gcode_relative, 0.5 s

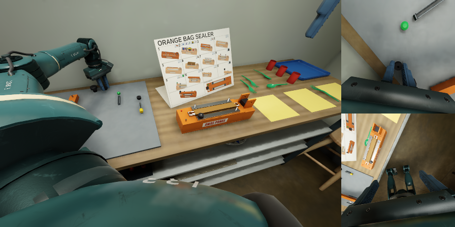R 412 -65 384, 0 0 -100, 0 -100 0, 110. L 386 681 28, 0 0 -100, -100 -7 0, 21. Base. Head 34 46. Camera 96 46 434, 57 39 -72, 57 -82 0

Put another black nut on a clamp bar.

T2 G91 G1 X4.8 Y-27.9 Z86.4 A0.1 B0.1 C-4.2 S0.4
